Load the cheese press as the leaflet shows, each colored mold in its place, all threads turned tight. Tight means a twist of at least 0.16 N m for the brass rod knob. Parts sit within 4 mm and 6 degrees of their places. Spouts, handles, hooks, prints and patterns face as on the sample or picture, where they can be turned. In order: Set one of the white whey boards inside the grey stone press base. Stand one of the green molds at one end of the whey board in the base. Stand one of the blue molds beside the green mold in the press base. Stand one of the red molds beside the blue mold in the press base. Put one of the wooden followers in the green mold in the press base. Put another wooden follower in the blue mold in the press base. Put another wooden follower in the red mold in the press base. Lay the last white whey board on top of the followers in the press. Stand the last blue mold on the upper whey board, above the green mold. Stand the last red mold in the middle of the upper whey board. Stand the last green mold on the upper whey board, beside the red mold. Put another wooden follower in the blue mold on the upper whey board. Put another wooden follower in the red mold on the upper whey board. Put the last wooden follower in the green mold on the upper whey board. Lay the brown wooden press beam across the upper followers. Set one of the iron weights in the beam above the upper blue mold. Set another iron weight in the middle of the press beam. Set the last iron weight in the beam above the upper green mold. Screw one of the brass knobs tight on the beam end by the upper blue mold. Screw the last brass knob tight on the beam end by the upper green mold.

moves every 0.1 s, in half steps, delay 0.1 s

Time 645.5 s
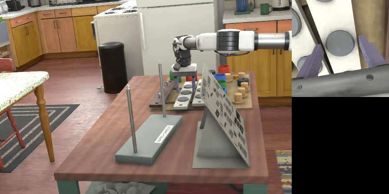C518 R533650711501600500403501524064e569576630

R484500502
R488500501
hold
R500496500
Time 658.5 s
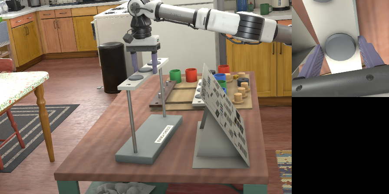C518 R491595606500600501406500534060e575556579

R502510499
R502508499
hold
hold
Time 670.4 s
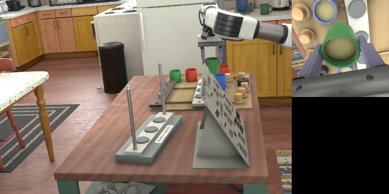C518 R562613694500600500403500522061e564557606

R426438396
R425446394
R425452392
R425456392500498500500
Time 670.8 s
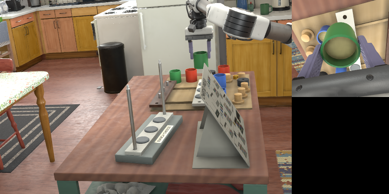C518 R547601673501600500402501522061e571554589

R423458391
R423460391
R423462391498498501500
R424462390
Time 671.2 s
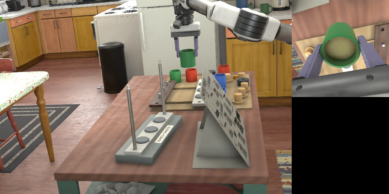C518 R531593651501600501402501521061e577553577

R423462391
R423462391
R423466391
R422476389499498502500
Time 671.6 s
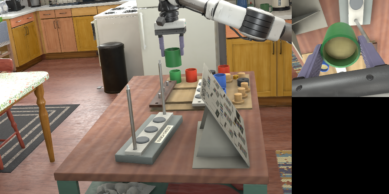C518 R515585629501600501402501520061e580552573

R422486389
R420504389
R421522391498498501500
R427548398
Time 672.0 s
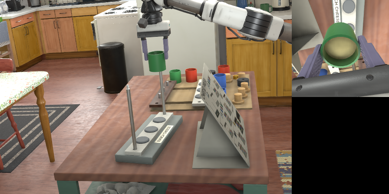C518 R500584606501600501402501519061e579552574

R434574408
R444598424
R455616442
R466628458
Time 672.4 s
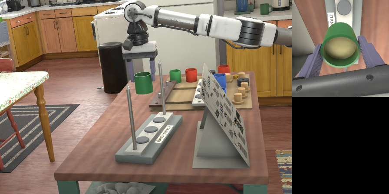C518 R487599589501600501402501518061e574559578

R474632474
R484624486
R492604494
R498578499
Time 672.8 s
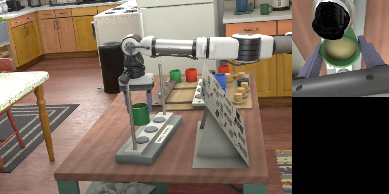C518 R483622584501600500402501518061e572572577

R500550500
R500526500
R500510500
hold
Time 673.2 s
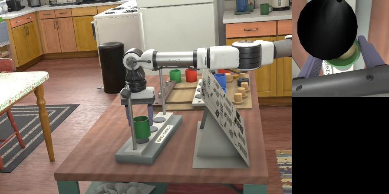C518 R483634584501600500402501519061e572578576

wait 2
R498502501
R496506501
R498510501
R498510501
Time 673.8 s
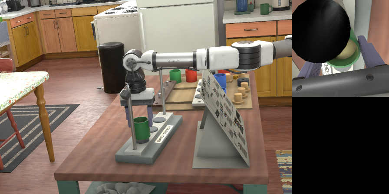C518 R482635584501600500402501518061e572578576

R500510500501500502500
R500510500
R500510500
R500510500
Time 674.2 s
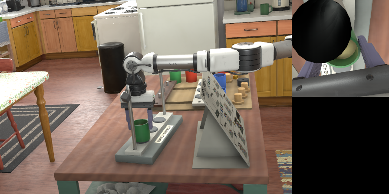C518 R482638584500600501402500518061e572579576

R501510502
R500508500
R500504500
hold
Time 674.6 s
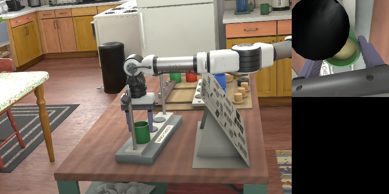C518 R482639584500600501402500518061e572580576

hold
R500504500500500500518
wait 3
R500502500
hold
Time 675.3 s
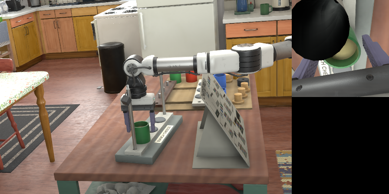C518 R482640584500600501402500518079e572581576

hold
hold
R500494500
R500482500
R503462503
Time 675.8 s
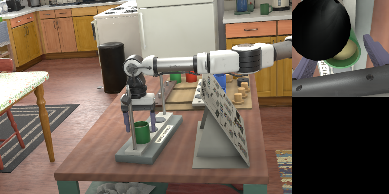C518 R482639584500600501402500518079e572581576

R506442507
R518422520
R534408541
R552406562
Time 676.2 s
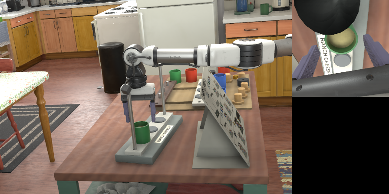C518 R484629585500600501402500518079e573575574

R567414577e532464464
R573426586
R577434593501500498500
R580442596
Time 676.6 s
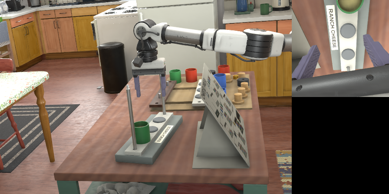C518 R496611599499600500402499518079e579567568

R583446600e521450494
R584450602e519442501
R586452601
R586456601
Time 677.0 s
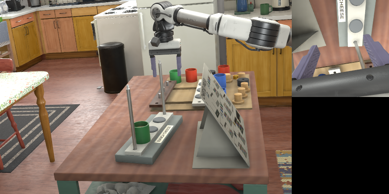C518 R512600619500600500402500518079e583558566

R586460603
R585462605
R587464605e486478531
R589472606e481484536
